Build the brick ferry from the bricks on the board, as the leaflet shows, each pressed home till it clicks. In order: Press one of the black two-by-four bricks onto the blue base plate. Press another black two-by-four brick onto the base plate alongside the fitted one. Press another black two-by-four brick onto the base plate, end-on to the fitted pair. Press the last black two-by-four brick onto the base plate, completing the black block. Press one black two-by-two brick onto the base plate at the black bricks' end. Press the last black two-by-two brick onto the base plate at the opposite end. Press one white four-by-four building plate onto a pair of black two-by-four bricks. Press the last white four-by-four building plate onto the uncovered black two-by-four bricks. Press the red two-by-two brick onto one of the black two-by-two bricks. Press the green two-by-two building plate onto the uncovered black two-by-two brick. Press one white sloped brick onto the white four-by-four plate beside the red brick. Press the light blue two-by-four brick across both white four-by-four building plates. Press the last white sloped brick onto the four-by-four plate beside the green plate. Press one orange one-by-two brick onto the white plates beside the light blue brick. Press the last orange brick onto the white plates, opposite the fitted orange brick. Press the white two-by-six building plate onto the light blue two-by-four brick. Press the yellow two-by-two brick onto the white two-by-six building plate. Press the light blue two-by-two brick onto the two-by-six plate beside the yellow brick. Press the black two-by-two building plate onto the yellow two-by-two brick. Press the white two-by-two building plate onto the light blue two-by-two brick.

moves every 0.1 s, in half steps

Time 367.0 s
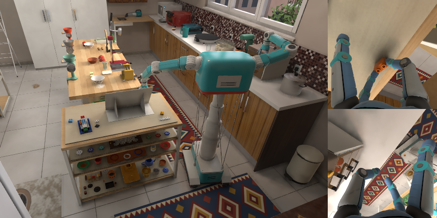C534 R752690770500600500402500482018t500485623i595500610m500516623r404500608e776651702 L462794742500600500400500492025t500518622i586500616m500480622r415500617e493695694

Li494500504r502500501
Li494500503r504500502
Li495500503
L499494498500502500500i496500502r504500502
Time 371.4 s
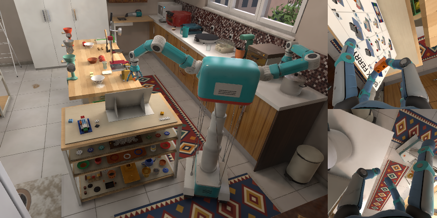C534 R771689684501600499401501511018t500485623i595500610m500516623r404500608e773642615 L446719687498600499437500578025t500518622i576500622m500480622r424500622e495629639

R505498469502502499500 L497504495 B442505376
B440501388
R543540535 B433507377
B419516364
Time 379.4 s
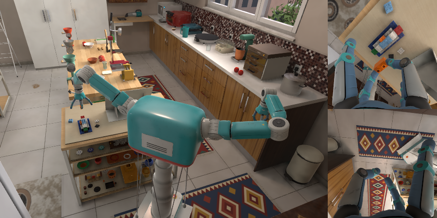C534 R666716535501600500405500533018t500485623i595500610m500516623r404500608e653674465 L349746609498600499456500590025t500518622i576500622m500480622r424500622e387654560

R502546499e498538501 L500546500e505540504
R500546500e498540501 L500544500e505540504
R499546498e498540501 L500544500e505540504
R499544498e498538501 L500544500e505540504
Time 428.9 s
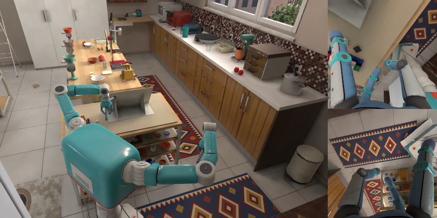C534 R575753494500600500418500557017t500484623i595500610m500515623r404500608e563715423 L399752597500600501599500512015t500514623i595500610m500486623r404500609e333698576

L420500526500502500500
L420500526
L422500525
L422502525
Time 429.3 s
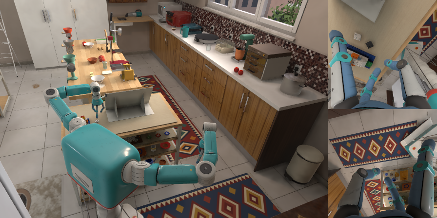C534 R575753494500600500418500557017t500484623i595500610m500515623r404500608e563715423 L381752603501600501599499511015t500514623i595500610m500486623r404500609e322698565

L420502526498500501500
L420502526
L422500525e469508458
L421502523
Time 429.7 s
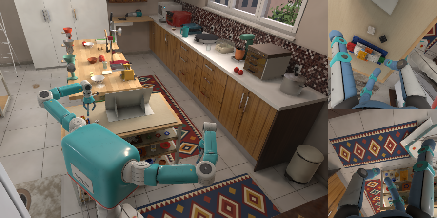C534 R575753494500600500418500557017t500484623i595500610m500515623r404500608e563714423 L363752608501600500599499511015t500514623i595500610m500486623r404500609e315699557

L422508525501502502500
L422520525
L422538525
L422560525
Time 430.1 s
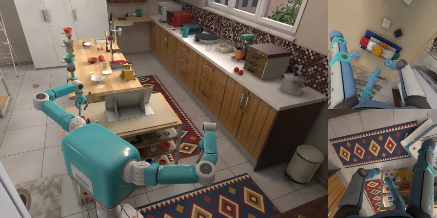C534 R575753494500600500418500557017t500484623i595500610m500515623r404500608e563714423 L346757614500600501599499511015t500514623i595500610m500486623r404500609e311699551

L420572526
L422574525498502501500
L422574525
L422572525
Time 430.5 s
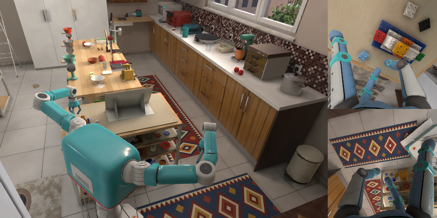C534 R575753494500600500418500557017t500484623i595500610m500515623r404500608e563714423 L328772620500600500600500510015t500514623i595500610m500486623r404500609e312699552

L427562522
L438550517
L457536513
L475522508500502500500
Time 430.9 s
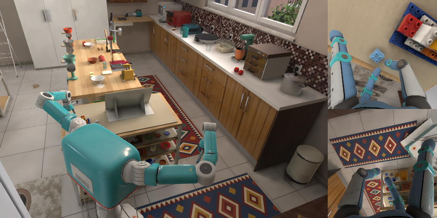C534 R574753494500600500418500557017t500484623i595500610m500515623r404500608e563714423 L313784624500600500599500510015t500514623i595500610m500486623r404500609e314701557

L490510503
hold
hold
hold
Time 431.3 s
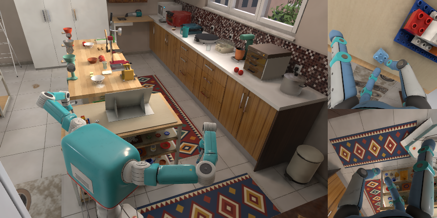C534 R575753494500600500418500557017t500484623i595500610m500515623r404500608e563714423 L311785625500600500600500509015t500514623i595500610m500486623r404500609e315701558

L505500497
L506504499
L507512500
L506520503
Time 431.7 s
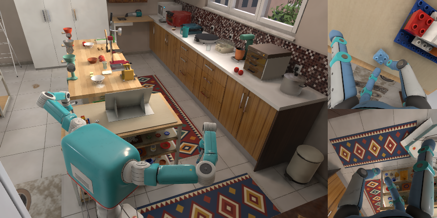C534 R575753494500600500418500557017t500484623i595500610m500515623r404500608e563714423 L312786626501600500600499509015t500514623i595500610m500486623r404500609e315701559

L505526504501498502500
L506526503
L506520499498500501500
L505512497
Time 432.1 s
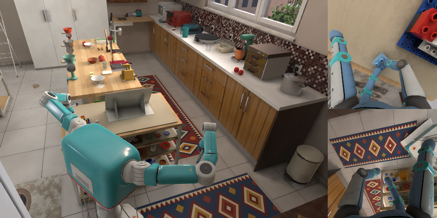C534 R575753494500600500418500557017t500484623i595500610m500515623r404500608e563714423 L311792627500600500599500510015t500514623i595500610m500486623r404500609e317702562

hold
hold
Lt500495500i501500499
Lt500496498m500505498r501500501
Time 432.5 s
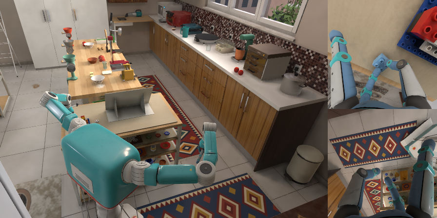C534 R575753494500600500418500557017t500484623i595500610m500515623r404500608e563714423 L312792627500600500600500510015t500514624i595500610m500486623r404500609e317703562

Li499500501r504500503
Lt500497497i498500502r505500504
Li497500502m500506498r505500504
Lm500503499r505500504
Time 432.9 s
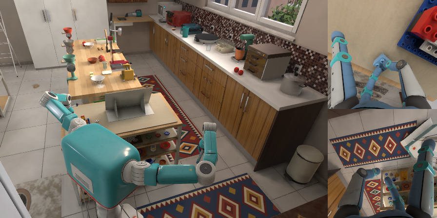C534 R575753494500600500418500557017t500484623i595500610m500515623r404500608e563714423 L311792626500600500600500510009t500511622i592500612m500488622r408500612e317703562

Lt500499500i498500501r505500504
Li496500503
Li496500503r502500501
L508500498
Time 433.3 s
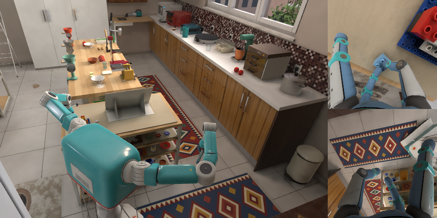C534 R575753494500600500418500557017t500484623i595500610m500515623r404500608e563714423 L312792626500600500600500510009t500511622i589500615m500488622r413500616e317703562

L511500498m500503499
L511500498
hold
hold
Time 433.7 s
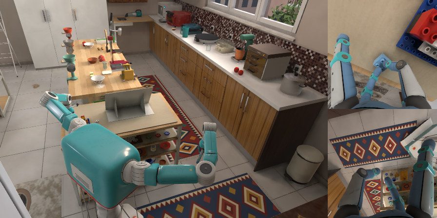C534 R575753494500600500418500557017t500484623i595500610m500515623r404500608e563714423 L312792627500600500600500510009t500511622i587500616m500489622r413500616e318703563

L505494497
L507486496
L512472493500496500500
L522456490500492500500
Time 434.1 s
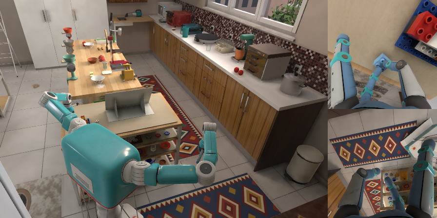C534 R575753494500600500418500557017t500484623i595500610m500515623r404500608e563714423 L313789626500600500599500511009t500511622i587500616m500489622r413500616e317702561

L536440482500490500500e481498472
L549430474498486501500
L564426467498484501500
L571428463498484501500
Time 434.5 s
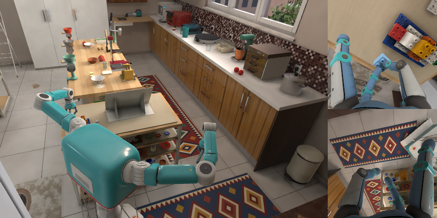C534 R574753494500600500418500557017t500484623i595500610m500515623r404500608e563715423 L322775621499600500598501520009t500511622i587500616m500489622r413500616e312700552

L574446464500486500500
L574466464500486500500
L574486464498486501500
L572496465497484499500
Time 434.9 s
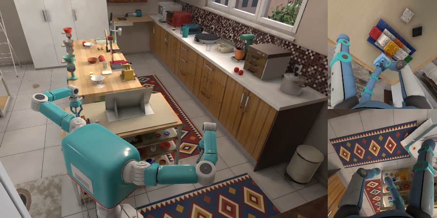C534 R575753494500600500418500557017t500484623i595500610m500515623r404500608e563715423 L337766613498600500595502530009t500511622i587500616m500489622r413500616e310699548

L567502468499484498500e498506501
L558504473500486500500
L542516480500490500500
L526526489498492501500
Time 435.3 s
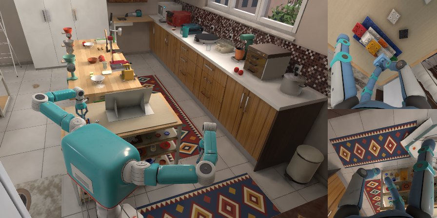C534 R575753494500600500418500557017t500484623i595500610m500515623r404500608e563714423 L349767607499600499592501540009t500511622i587500616m500489622r413500616e310699549

L513520495
L506508499
hold
hold
hold
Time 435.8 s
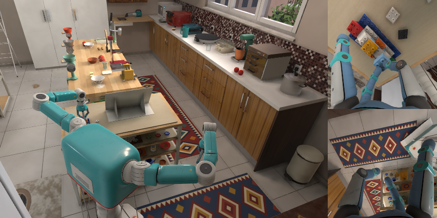C534 R575753494500600500418500557017t500484623i595500610m500515623r404500608e563714423 L350770606499600499591502542009t500511622i587500616m500489622r413500616e311699550

hold
L501500497501500497500
L500502496501502495500
L499510494502502496500
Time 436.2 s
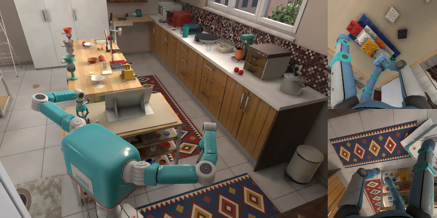C534 R574753494500600500418500557017t500484623i595500610m500515623r404500608e563714423 L349770606501600499591499541009t500511622i587500616m500489622r413500616e310699549

L499518494502502496500
L501524497
L502526499
L503522501
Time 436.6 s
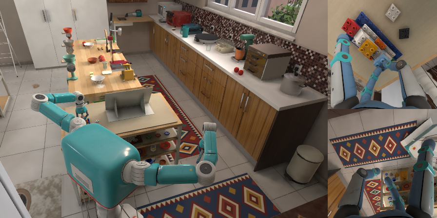C534 R575753494500600500418500557017t500484623i595500610m500515623r404500608e563714423 L349775605502600500591498540009t500511622i587500616m500489622r413500616e310699548

L504514500
L504506500
hold
hold
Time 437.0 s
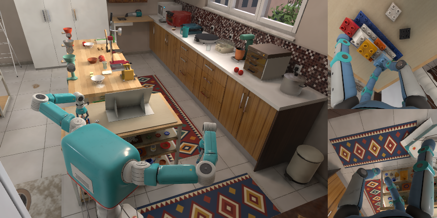C534 R575753494500600500418500557017t500484623i595500610m500515623r404500608e563714423 L349776605502600500591498540009t500511622i587500616m500489622r413500616e310699549

L502500499500498500500
hold
hold
L504502500498500501500
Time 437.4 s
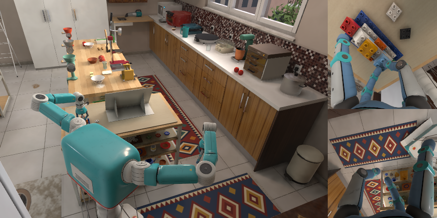C534 R575753494500600500418500557017t500484623i595500610m500515623r404500608e563714423 L349776605503600500591498541009t500511622i587500616m500489622r413500616e310699549

L504508500
L503512501
L503518501
L504524500
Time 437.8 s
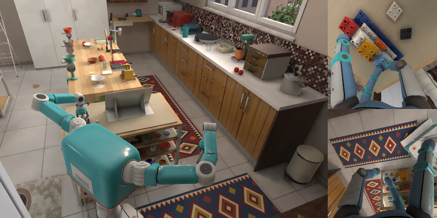C534 R575753493500600500418500557017t500484623i595500610m500515623r404500608e563714423 L349778605502600500591498541008t500511622i587500616m500489622r413500616e310699549

L504522500t500497499m500503498r501500501
Li498500501m500504498
L502518499t500497499i497500502m500506498r503500502
Lt500497499i496500502r504500502
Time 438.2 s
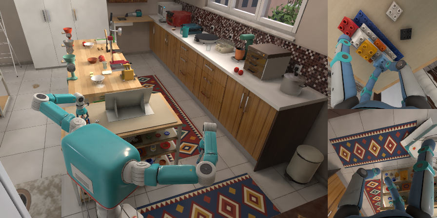C534 R575753493500600500418500557017t500484623i595500610m500515623r404500608e563714423 L349778605502600501591498541009t500510621i585500617m500488621r415500617e311699550

L502516499i497500502m500507498
L502512499t500499500i501500499m500504499r498500499
L502508499t500503501i509500494m500499501r492500495
L502504499t500505501i512500491m500496501r490500493
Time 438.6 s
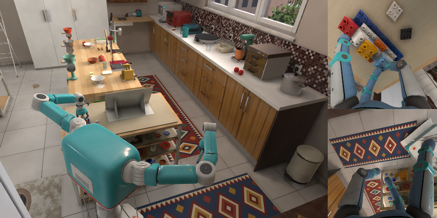C534 R575753494500600500418500557017t500484623i595500610m500515623r404500608e563715423 L349778605502600500591498541009t500511622i588500615m500489621r412500615e310699550

L503498501t500506502i511500492m500495502r490500492
L504484500t500506502m500494502
L504474500m500498501
L510480501500508500500t500501500
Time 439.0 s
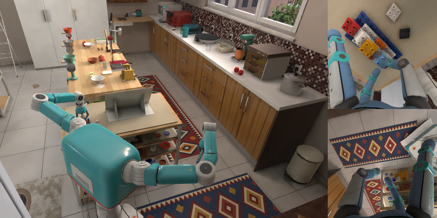C534 R575753494500600500418500557017t500484623i595500610m500515623r404500608e563714423 L349774605502600500591498541020t500517623i597500608m500484623r404500609e310699549

L516494504500516500500t500499500
L527500510501526502500
L538500513501532502500
L546500515498536501500
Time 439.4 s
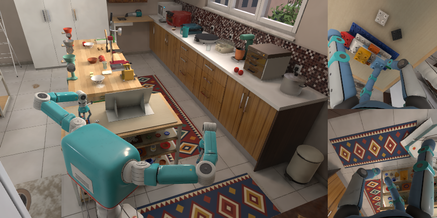C534 R575753494500600500418500557017t500484623i595500610m500515623r404500608e563714423 L354774607502600500598498521018t500516623i597500608m500484623r404500608e312699552

L551502519498536501500
L553502520501536502500
L552506518501536502500
L547534517501536502500
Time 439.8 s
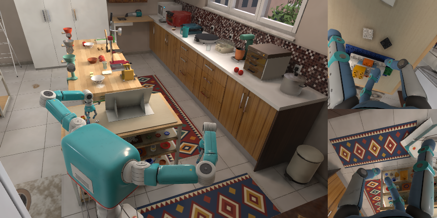C534 R575753494500600500418500557017t500484623i595500610m500515623r404500608e563714423 L365775611501600500600499494018t500516623i597500608m500484623r404500608e317700561

L541566515501534502500t500499500m500501500
L529570511500526500500t500495498i499500501m500506497r502500502
L519554505500518500500t500499500i499500500m500501500r499500500
L510530501
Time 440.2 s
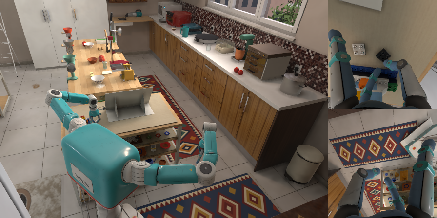C534 R574753494500600500418500557017t500484623i595500610m500515623r404500608e563714423 L370788613500600500597500476013t500513623i595500610m500487622r404500608e323702569

Li501500499
Li503500497
Li503500497
L504502500i503500497
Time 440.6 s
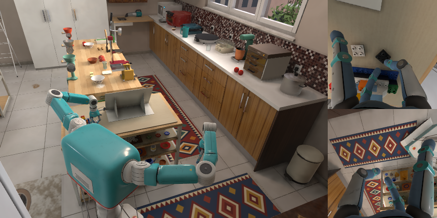C534 R575753494500600500418500557017t500484623i595500610m500515623r404500608e563714423 L370788613500600500597500477015t500514623i594500611m500486623r405500609e324703570

L507510500500502500500i502500498
L509518499i502500498
L510526501
L507530500
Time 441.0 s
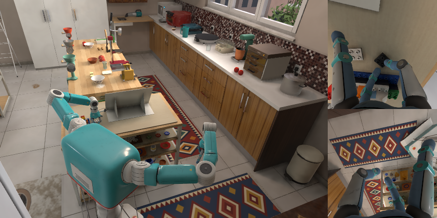C534 R575753494500600500418500557017t500484623i595500610m500515623r404500608e563714423 L371792613500600500597500476015t500514623i593500611m500486623r405500609e325703571

L505524501i502500498
L504514500
Li502500498
Li502500498
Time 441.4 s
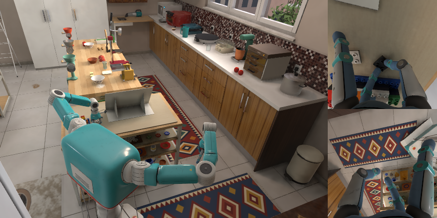C534 R575753494500600500418500557017t500484623i595500610m500515623r404500608e563714423 L371795613500600500597500476015t500514623i592500612m500486623r405500609e326704572

Lt500495500i504500496m500504500r499500499
Lm500505500
Lm500505500
Lt500496498i504500497m500506497r499500499
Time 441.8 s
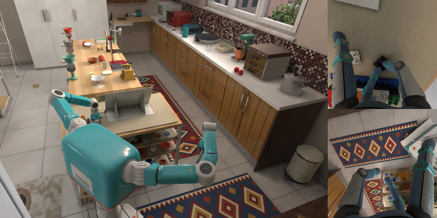C534 R575753494500600500418500557017t500484623i595500610m500515623r404500608e563714423 L371795613500600500597500476008t500510623i592500612m500489624r405500610e326704572

Lt500493497i501500499m500510495r502500502
Li498500502r504500504
Li495500504r505500504
Li495500504r505500504
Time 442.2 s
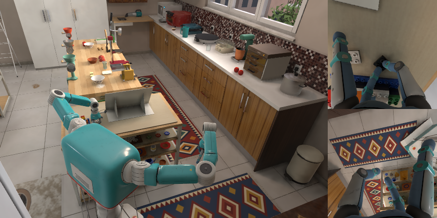C534 R575753494500600500418500557017t500484623i595500610m500515623r404500608e563714423 L371795613500600500597500476007t500510624i591500613m500489623r409500613e326704572

Li495500503r505500503
hold
L502496499t500494497i497500502m500509496
L502488499i495500503r504500502
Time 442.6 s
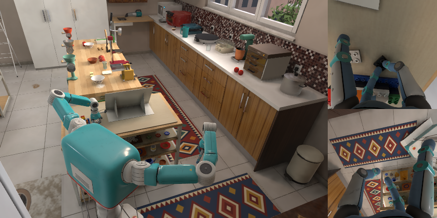C534 R575753494500600500418500557017t500484623i595500610m500515623r404500608e563714423 L371794613500600500597500476007t500510624i586500616m500489624r414500616e326704572

L497472499500492500500r505500503
L488458500500484500500t500495497i497500502m500508496r504500502
L475440501500474500500m500507496r501500501
L463428503500468500500t500496498i502500499m500507497r498500499
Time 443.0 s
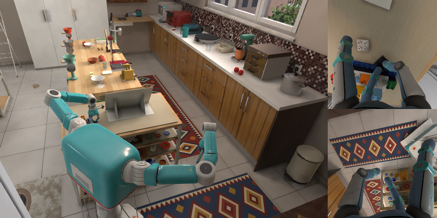C534 R575753494500600500418500557017t500484623i595500610m500515623r404500608e563714423 L367783614500600501600500490007t500510623i583500619m500489624r418500618e322702568

L451424503500464500500i503500498r497500498
L445426504500464500500t500495497m500508496e464496449
L440444505500464500500i501500499
L442468504498464501500t500495498m500507497
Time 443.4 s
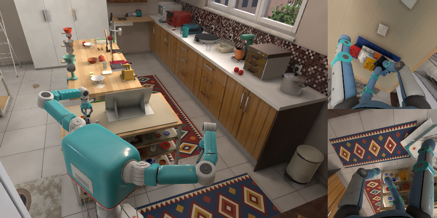C534 R574753494500600500418500557017t500484623i595500610m500515623r404500608e563715423 L354769615501600501599499517007t500510623i585500617m500489624r415500617e315700558

L446486503498464501500r499500500
L456498505500466500500m500507496
L470514504501472502500m500507497
L482528501501482502500t500496498i502500499m500506497
